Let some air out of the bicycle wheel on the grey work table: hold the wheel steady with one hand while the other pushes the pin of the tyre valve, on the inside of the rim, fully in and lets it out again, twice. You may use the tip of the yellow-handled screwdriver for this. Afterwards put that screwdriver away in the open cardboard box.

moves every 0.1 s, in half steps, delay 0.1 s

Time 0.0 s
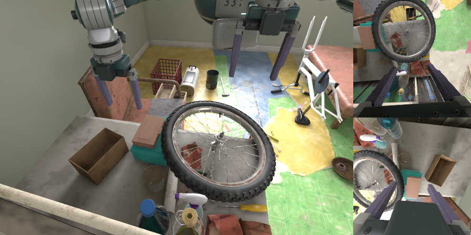C545 R458584346500600500402500522080e448531401 L539559340500600500598500478080e589521351

hold
L502508497500496500500
L507518493499488502494e516500499
L513532485498478503500e533496499
L517542480498470503496e537494499
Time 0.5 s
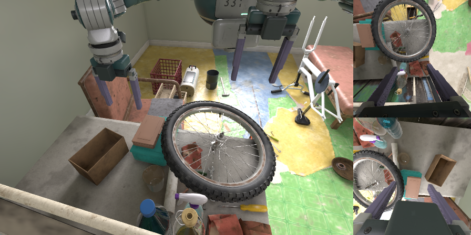C545 R458584346500600500402500522080e448531401 L541563339499600499599501486074e593521351

L521550478498466503500e539504500
L522554476498464503496
L523554475498462506500
L521556473498462506495
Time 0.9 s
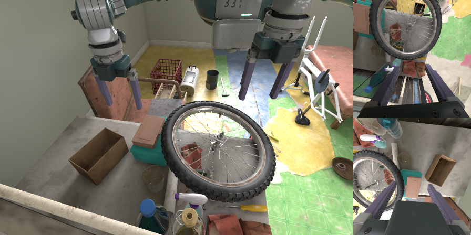C545 R458584346500600500403500522080e448531401 L545574334497600497599504511066e600524351

L524556473497462505500
L524556473498462503496
L523556475498462503500
L523556475497462505496
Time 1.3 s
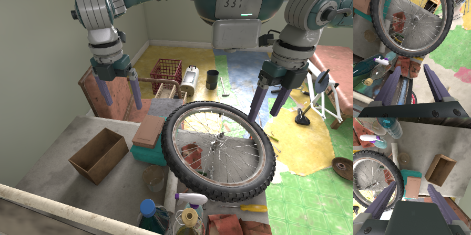C545 R458584346500600500403500522080e448531401 L550585328495600495592507538057e604530352

L523556475495462504500
L524556473497462505496
L524556473497462505500
L524554473497464505496
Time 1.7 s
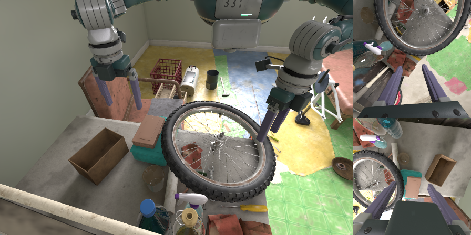C545 R458584346500600500403500522080e448531401 L554596323494599491580510558049e607535353

L523556475498464503500
L523556475498462503495
L523556475497462505500e503520507
L524554473495462504496
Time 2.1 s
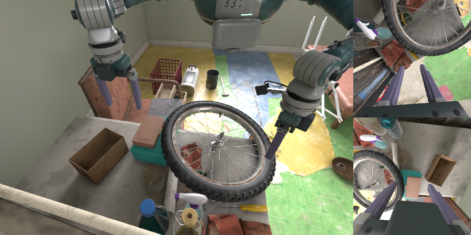C545 R458584346500600500403500522080e448531401 L560609317494599488559514579040e609542355

L524556473495462504500
L523556475497462505496
L523554475497462505500
L524554473497462505497
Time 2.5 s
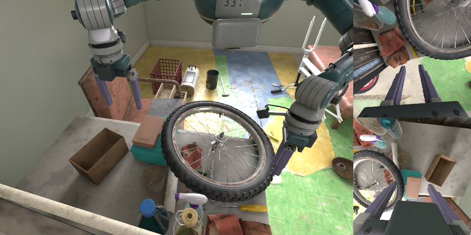C545 R458584346500600500403500522080e448531401 L565620312495599484535517592032e608547357

L523552475498464503500
L522550476498466503500
L517540480498474503500
L512530486496480502500
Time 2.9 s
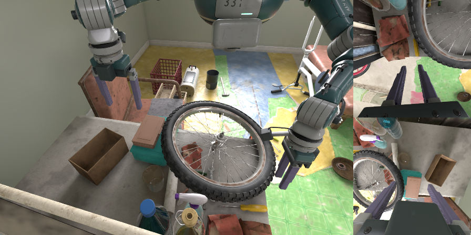C545 R458584346500600500403500522080e448531401 L569629308496598482514519597029e605551358

L507518493497488500500
L504508498500494500497
L501500498500500500497
L500498500500502500497
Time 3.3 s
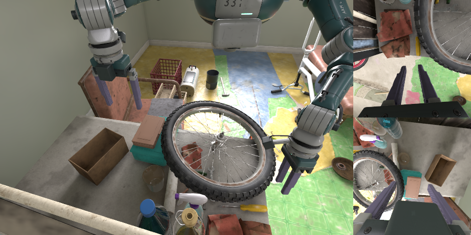C545 R458584346500600500403500522080e448531401 L570633306497598481506520598029e603553359

hold
L500500500500500500500
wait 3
R500508500e500508500 L500508500e501504498
R500522500e500520500 L500522500e501518498
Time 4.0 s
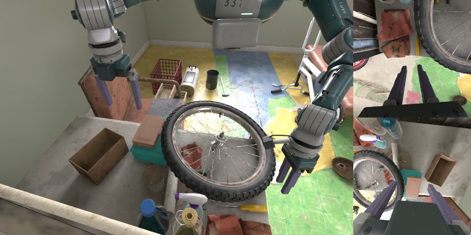C545 R458584346500600500403500522080e448531401 L570633306497598480507520598026e603553359

R500536500e500536500 L500536500e500534500
R500546500e500546500 L500548500e497546500
R500558500e500552500 L500558500e493552503
R500558500e500550500 L500556500e496552502
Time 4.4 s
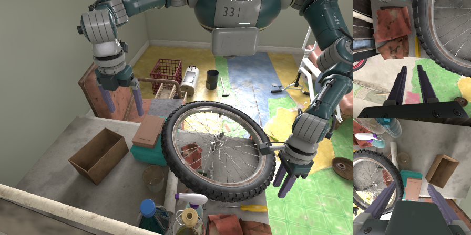C545 R458594346500600500403500522080e448540401 L570643306497598481507520598026e602562359

R500550500e500548500 L500550500e499548502
R501544498e500546500 L498544499e500544500
R500542500e500544500 L500544500e502544501
R500544500e500544500 L500544500e502544501
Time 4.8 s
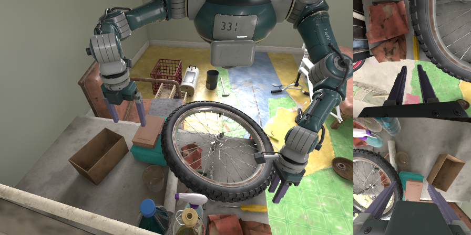C545 R458604346500600500403500522080e448550401 L570653306497598480507520598026e602571359

R500544500e500544500 L500544500e502544501
R500544500e500544500 L500544500e503544500
R500544500e500546500 L500544500e503546500
R500542500e500546500 L501542498e504544501
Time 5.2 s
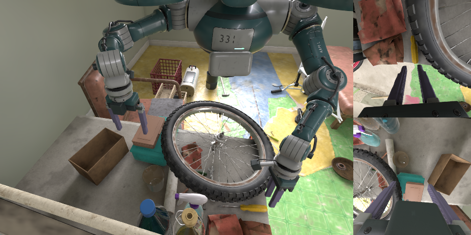C545 R458613346500600500403500522080e448559401 L570662306497598480507520598026e602581359

R500532500e500540500 L501532498e508538499
R500516500e500524500 L500516500e506522499
hold
hold
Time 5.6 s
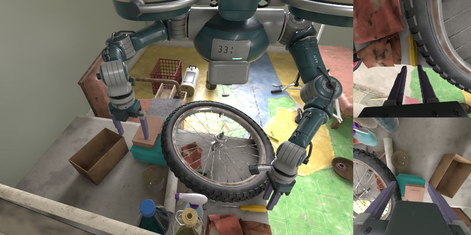C545 R458617346500600500403500522080e448565401 L570666306497598480507520598026e603586359

hold
L500502500
hold
L500504500
L501518498
L502530497497500500500
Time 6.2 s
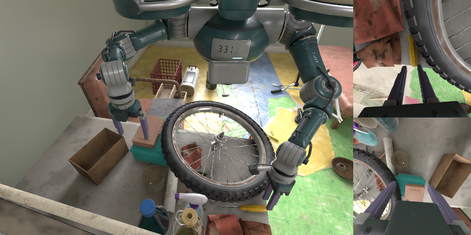C545 R458618346500600500403500522080e448565401 L570667306497598480507520598026e602586359

L502538497
L502538497
L501532496
L500524497
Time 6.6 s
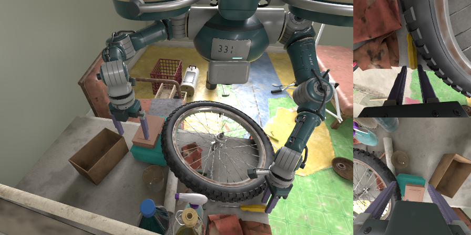C545 R458618347500600500403500522080e448565401 L571674305497598479507521598026e596590360

L498520499
L500518500
L500512500
hold
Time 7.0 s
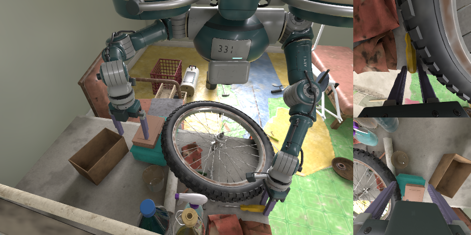C545 R458618347500600500402500522080e448565401 L571678305497598479507521598026e592591361

hold
L500502500497500500474
hold
hold
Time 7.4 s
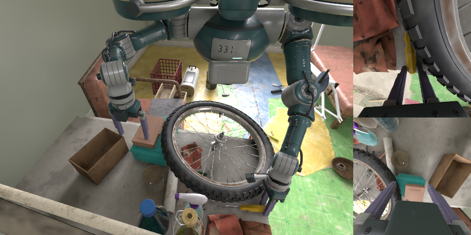C545 R458618347500600500403500522080e448565401 L571678305497598479507521597026e593591361

hold
L498502499500500500500
hold
hold
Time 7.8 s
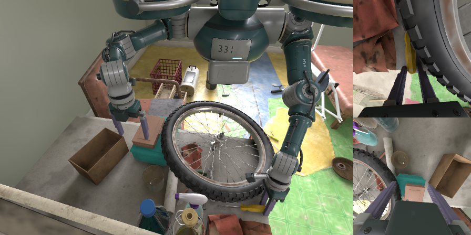C545 R458618347500600500403500522080e448565401 L570678305497598479507521598023e592591361

hold
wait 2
L502498501500496500500
L502496501500492500500
L500492500500490500500
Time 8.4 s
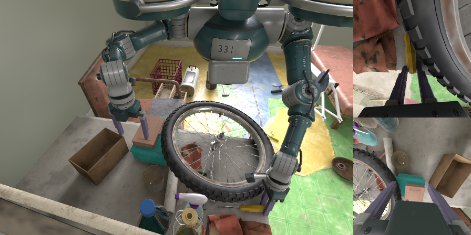C545 R458618347500600500403500522080e448565401 L570678305497598479505521598022e593591361

L498492499500490500500
L501492498500490500500
L501492498500490500500
L500490500499490502500
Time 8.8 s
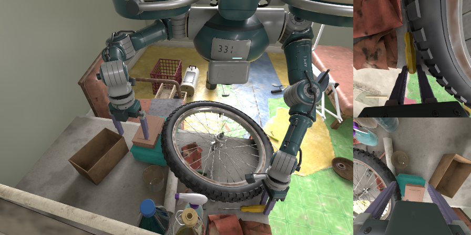C545 R458618347500600500403500522080e448565401 L571677305499598479498521598022e594590361

L500488500499490502500
L502482501500492500500
L500472500
L500452500
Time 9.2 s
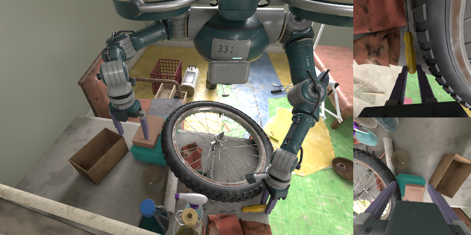C545 R458618347500600500403500522080e448565401 L571674305500598478492522597022e596590360

L500436500
L499432502500502503500e544466487
L494440505499506504500
L489450509497512508500
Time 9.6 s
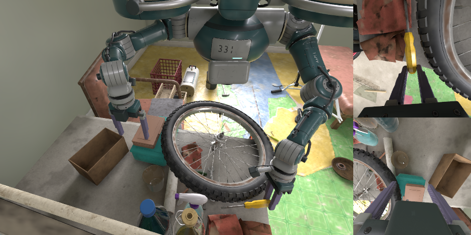C545 R458618346500600500403500522080e448565401 L570661305499597478493522597022e607583358

L482460515495520511500
L476472520492528514500
L474480523492532519500
L472482526492534519500
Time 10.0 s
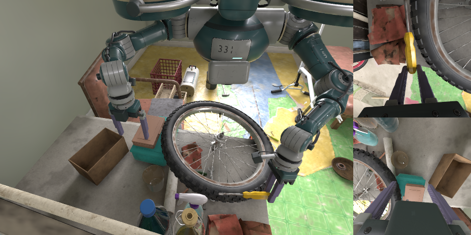C545 R458618346500600500403500522080e448565401 L566653309487596474506527596022e616581360

L470480525492534519500
L470480525492534519500
L472480526491534520500
L472480526489532519500
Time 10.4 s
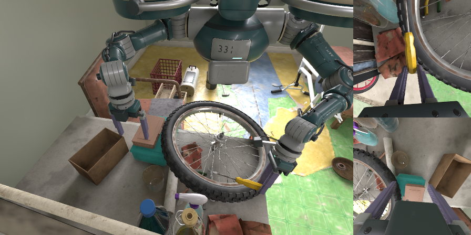C545 R458618346500600500403500522080e448565401 L561650313471592474523533592022e621581362

R503500500 L472480526490532518500
R512502501500498493500 L472480526492534519500
R525504503502496484494 L473480528492534519500
R541504507504496473500 L472480529491534520500
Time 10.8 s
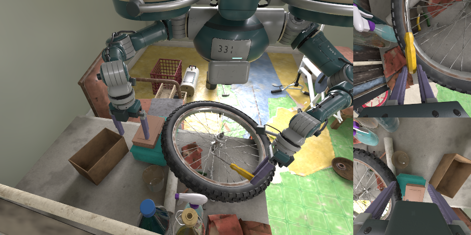C545 R459618347503600500402503521080e448565401 L555645320451584477540545580022e627581366

R552504510506494467490 L472480529491534520500
R559506510505494465500 L472480529490534518500
R562506509505494462491 L472478529490534518500
R561506511506494460500 L474478530492534519500
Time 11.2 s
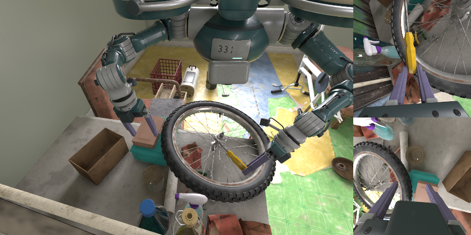C545 R470619349526597505405525518067e448568401 L549641326436575485551556565022e629582368

R561504511506494460496 L474478530491534520500
R561502511505494462500 L474478530489534519500
R561502511505492462496 L474480530489534519500
R561502511506492460500 L475480532490534518500
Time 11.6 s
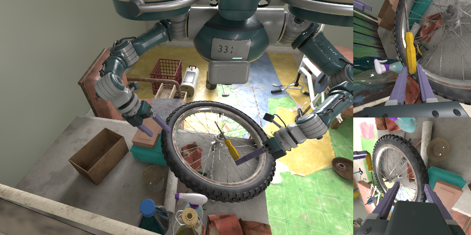C545 R483620351551585510414549516059e450573400 L543636332424565497556567548022e629584369

R561502511506494460496 L475478532490534518500
R559502510505494462500 L475478532492534519500
R558502511505494462496 L475478532491534520500e480510491
R558500511505494462500 L477480533489534519500e479510492
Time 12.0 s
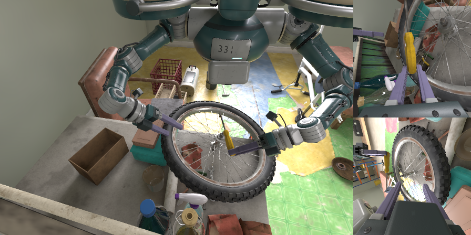C545 R495620353572568516430571514051e453579399 L538632338417555513556577530022e626587369

R558500511508494461496 L478480531489534519500e476512493
R556498510508492461500 L478478531492534519500
R556498510505492462496 L478478531490534518500
R556498510505494462500 L480478532490534518500
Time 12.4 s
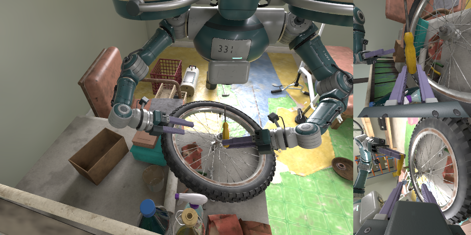C545 R507620355587544523452586515043e460585396 L534628345416545530550586511022e620589367

R554500511505494462497 L480480532490534518500
R551498511505494465500 L481480531492532519500
R547498509504494466500 L482482526491528516500
R536500508503496475500 L488488521494522513500
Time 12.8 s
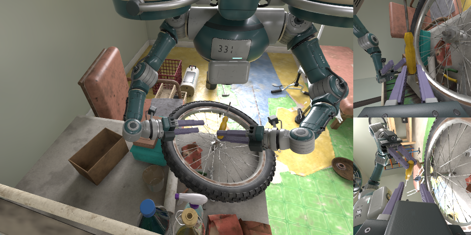C545 R518620358594519528475596516040e469591393 L529624351419537546539592494022e613591365

R524500504503498482500 L492492514497514508500
R510500502 L494494508499508504500
hold
hold
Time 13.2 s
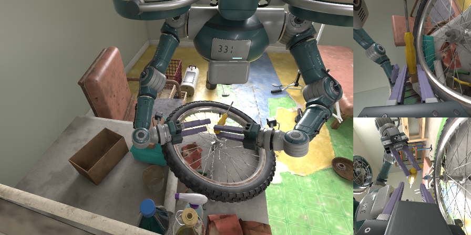C545 R522620359595508530486597518040e473592391 L528622354422534553533594488022e610591364

R500500500
hold
hold
R517502504
R535504510
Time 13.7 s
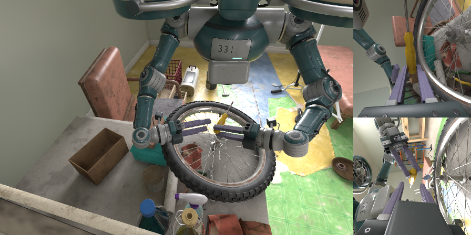C545 R522619359595509530485597518040e472592391 L528622354422534553533594488022e610591364

R547504516e489518522
R552504517e491518523
R548504515e497516518 L500500500
R542504513498502499500
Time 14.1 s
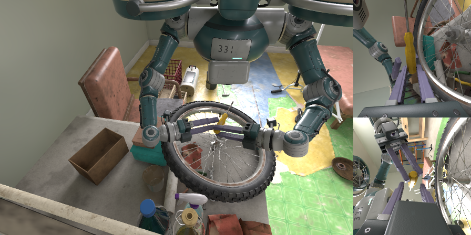C545 R531620361595509530485597518040e471596396 L528622354422534553533594488022e610591364

R534502511
R524502507
R512500504
R504500501
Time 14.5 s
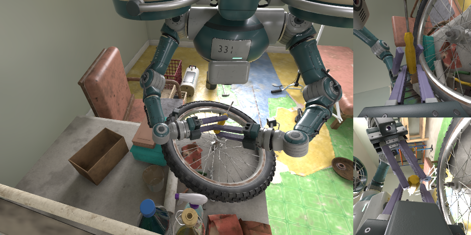C545 R539621364595509529486598517040e471599398 L528622354422534553533594488022e610591364

hold
R500500500500500500460
R500500500
hold
hold
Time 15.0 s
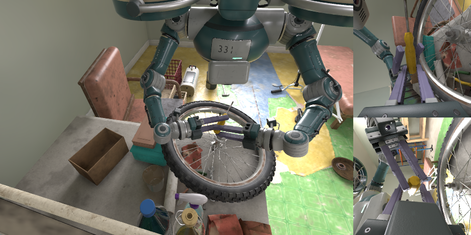C545 R539621364595509529486598517037e471599398 L528622354422534553533594488022e610591364

hold
hold
hold
hold
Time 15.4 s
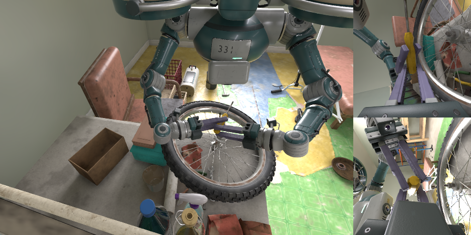C545 R539621364595509529486597517021e471599398 L528622354422534553533594488022e610591364

hold
hold
L500500500498500499510
hold
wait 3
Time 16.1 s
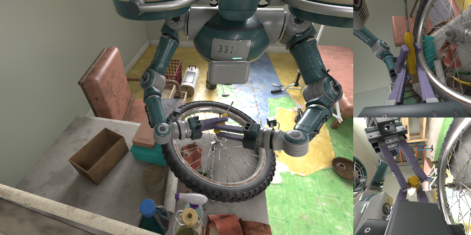C545 R539621364595509529486598517021e471599398 L528622354422535553533593488032e610591364

hold
L509496494
L524490483
L540484474
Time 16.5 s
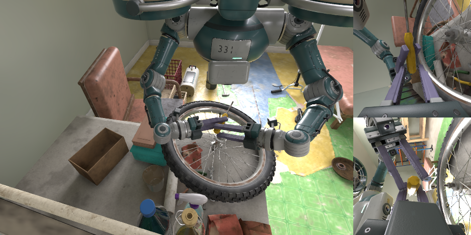C545 R539621364595509529486597517021e471599398 L530621353422535553534593488032e611590363

L547484472501498498500
L544494487506494492508
L537510506510488485500
R499502504498500503500 L530526526515484479516
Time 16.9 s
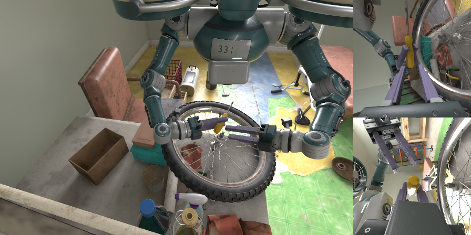C545 R539621364595509529486598517021e471599398 L539620350422537550539592492032e617588365

R500508510493500507500 L529534535516480474500
R500512517486500512500 L527536538517480473521e554488528
R498516523483500517500 L527536541517480473500
R496518527479500519500 L527536541517480473512
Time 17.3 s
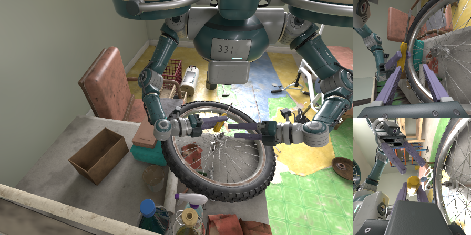C545 R539623367594519528478597509021e467598402 L544627358423546544555583510057e628587370

R496518527479500519500 L528538540517480473500
R497518525479500519500 L530536541518478474509
R497518525478498521500 L531536544518478474500
R497518525478498521500 L534536549517480473506
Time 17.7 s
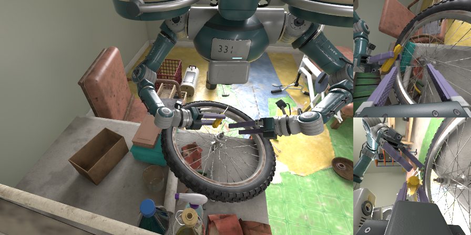C545 R538627372590536524464593494021e460597408 L550635366426556539567569529074e636584376

R497518525478500521500 L539536552517480473500
R497518525479500519500 L546538557517480473500
R496518527481500521500 L549538562517480473500
R496516524481500521500 L553536567517480473500
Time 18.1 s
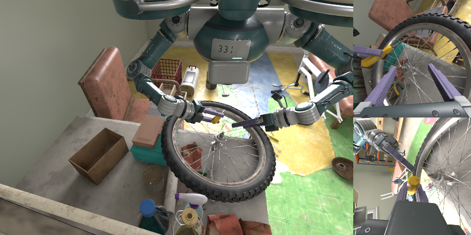C545 R537631377583552517451585480021e455595413 L559642378433565535573551546080e643580382

R496516524479500519500 L557536572518480471500
R496516524480498518500 L560538574518480474500
R497518522480498518500e485486511 L562538575518480474500
R499522519485500514500 L560536574517480473500
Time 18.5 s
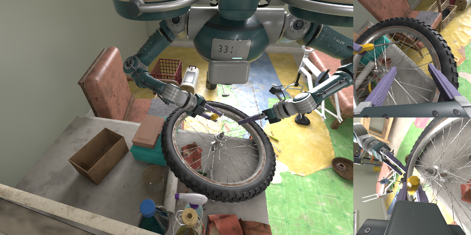C545 R537634382575565509440573468021e452592416 L571650393441573535572530562080e648574389

R501526513491500509500 L556532569516482474500
R503532510 L547528558512484479500
R504534505499500502500 L535520544509488484500
R502528504 L520512527507494490500
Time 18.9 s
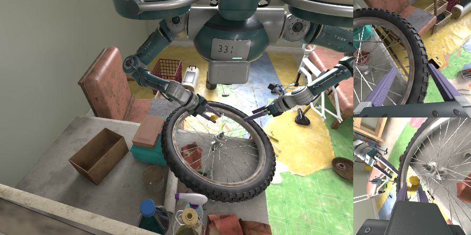C545 R537640384573568506437570465021e452593418 L581656405448578535568513573080e651570393

L508506510
L502502501501500498500
hold
hold
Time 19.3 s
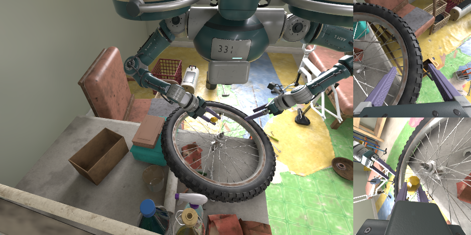C545 R537642385573569506437570465021e453594418 L582656407449578536567510573080e651570393

R502502504 L490516508
R504504508 L480532515
R505506511 L473544520
R504506508499500502500 L472546519
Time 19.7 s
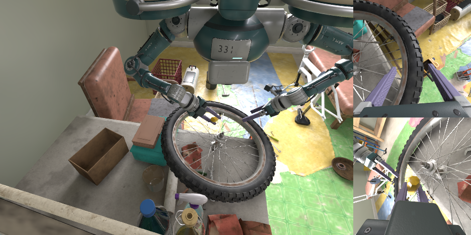C545 R538643386573569506437570465021e453594419 L579662409449578536567510573080e649576393

R504506508 L475542519
R504506508 L476538517
R505506511 L481530513
R503506510500502500500 L486522510e486522495
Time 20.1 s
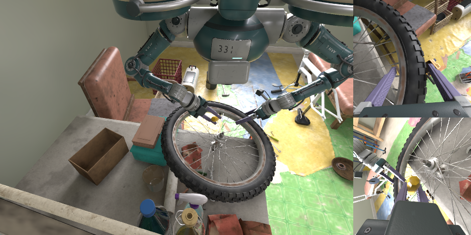C545 R539644387572569505436569465021e453595419 L574669412449578536567510573080e646583393

R503504507 L493512507
hold
hold
L501500498498500499460
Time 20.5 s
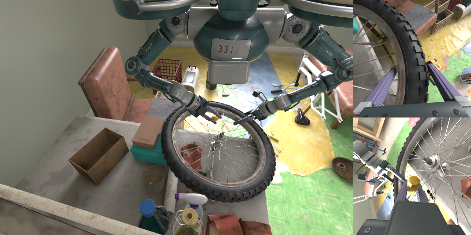C545 R539645389572569505436569466021e453595420 L573671414449578536567510573080e644587392

L501500498498500499460
L500500500500500500460
hold
L498500499500500500460
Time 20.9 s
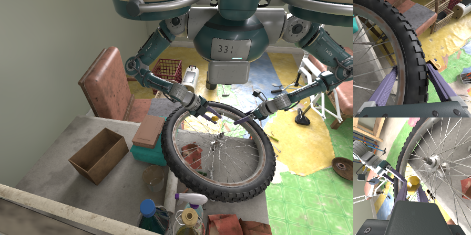C545 R539645389572569505436569466021e453595420 L573671414449579535567510573068e644587392

L498500499499500502490
L498500499499500502490
L498500499500500500490
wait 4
R500502503
R500504507
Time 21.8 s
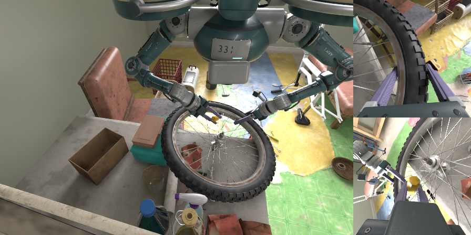C545 R539645389572569505436569465021e453595420 L573671414449578535567510573067e644587392

R500502510
R500502510
R503502510
R503504510
